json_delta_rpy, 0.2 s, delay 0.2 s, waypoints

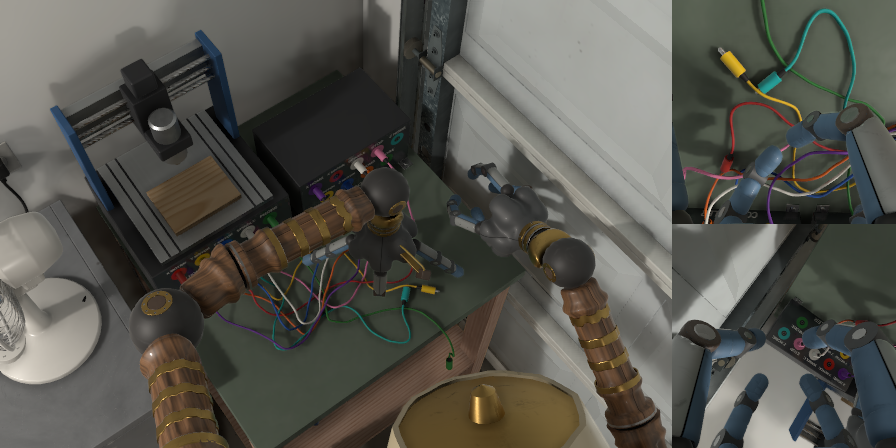R 800 -183 987, 80 33 -49, -33 94 10, 62, tips 0 -41 179, 41 0 179, 0 41 179, -40 0 179. L 715 5 877, -1 0 -100, -98 19 1, 14, tips 0 17 163, 146 0 157, 0 -17 163, -145 0 159. Base. Camera 4 114 2301, 50 -2 -87, -9 -100 -3

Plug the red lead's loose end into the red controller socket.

{"right": {"position": {"x": 1.0, "y": -0.7, "z": -0.1}, "thumb": {"thumb_x": 0.0, "thumb_y": 0.0, "thumb_z": 0.2}, "index": {"index_x": -0.2, "index_y": 0.0, "index_z": 0.2}, "middle": {"middle_x": 0.0, "middle_y": -0.2, "middle_z": 0.2}, "ring": {"ring_x": -0.1, "ring_y": 0.0, "ring_z": 0.0}}, "left": {"position": {"x": 5.4, "y": 3.9, "z": -43.9}, "rotation": {"roll": -0.1, "pitch": 0.0, "yaw": 2.1}, "grip": 0.08, "thumb": {"thumb_x": 0.0, "thumb_y": -0.1, "thumb_z": 0.1}, "index": {"index_x": -0.5, "index_y": 0.0, "index_z": 0.6}, "middle": {"middle_x": 0.0, "middle_y": -0.7, "middle_z": -0.2}, "ring": {"ring_x": -1.0, "ring_y": 0.0, "ring_z": -1.5}}, "base": {"forward": 0.0, "left": 0.0, "turn_left": 0.1}}
